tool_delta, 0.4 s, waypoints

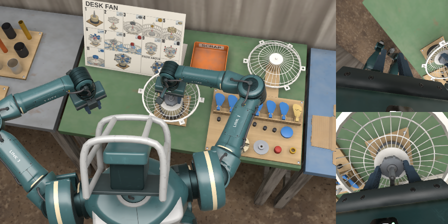R -42 1485 766, -1 100 0, -97 -1 24, 55. L -314 1346 663, -1 100 1, 88 0 47, 29. Base. Camera 1574, -3 90 43, 100 4 0

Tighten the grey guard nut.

R500499500500501598490 L501500501500500500500 B500500500
